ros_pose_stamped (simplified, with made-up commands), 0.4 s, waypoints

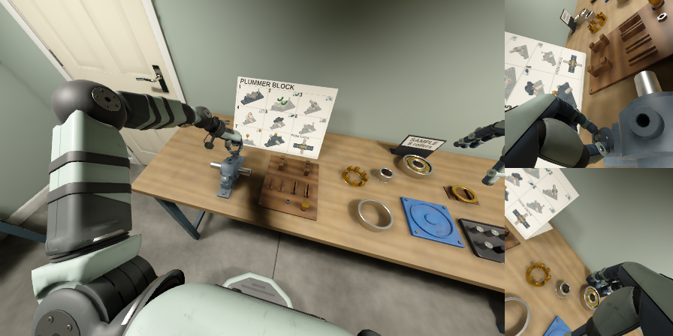R 448 -356 344, 0 0 -100, 100 0 0, 81, tips 13 -10 103, 18 89 104, 3 90 105, -11 90 102. L 583 207 90, -1 -1 -100, -54 84 0, 7, tips 14 -25 104, 13 -54 105, 6 -37 55, -8 -33 49. Base. Head 14 52. Camera 128 18 597, 60 15 -79, 25 -97 0
right_pose: {position: {x: 0.4482, y: -0.3558, z: 0.3437}, orientation: {x: -0.707, y: -0.707, z: 0.000, w: 0.001}}
right_gripper: {position: 0.0806}
right_thumb: {thumb_x: 0.0125, thumb_y: -0.0104, thumb_z: 0.1033}
right_index: {index_x: 0.0178, index_y: 0.0890, index_z: 0.1043}
right_middle: {middle_x: 0.0033, middle_y: 0.0896, middle_z: 0.1053}
right_ring: {ring_x: -0.0106, ring_y: 0.0899, ring_z: 0.1022}
left_pose: {position: {x: 0.5826, y: 0.2074, z: 0.0902}, orientation: {x: 0.279, y: -0.960, z: 0.003, w: 0.006}}
left_gripper: {position: 0.0073}
left_thumb: {thumb_x: 0.0137, thumb_y: -0.0253, thumb_z: 0.1043}
left_index: {index_x: 0.0129, index_y: -0.0536, index_z: 0.1050}
left_middle: {middle_x: 0.0056, middle_y: -0.0368, middle_z: 0.0547}
left_ring: {ring_x: -0.0082, ring_y: -0.0334, ring_z: 0.0493}
base: {forward: 0.0000, left: 0.0000, turn_left: 0.000}
head: {pan: 0.248, tilt: 0.902}

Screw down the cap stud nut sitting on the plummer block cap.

right_pose: {position: {x: 0.4480, y: -0.3558, z: 0.3437}, orientation: {x: -0.707, y: -0.707, z: 0.000, w: 0.001}}
left_pose: {position: {x: 0.5819, y: 0.2064, z: 0.0890}, orientation: {x: 0.636, y: -0.772, z: 0.002, w: 0.008}}
left_gripper: {position: 0.0088}
left_thumb: {thumb_x: 0.0123, thumb_y: -0.0246, thumb_z: 0.1043}
left_index: {index_x: 0.0130, index_y: -0.0549, index_z: 0.1057}
left_middle: {middle_x: 0.0056, middle_y: -0.0368, middle_z: 0.0627}
left_ring: {ring_x: -0.0082, ring_y: -0.0334, ring_z: 0.0553}
base: {forward: 0.0002, left: 0.0001, turn_left: 0.000}
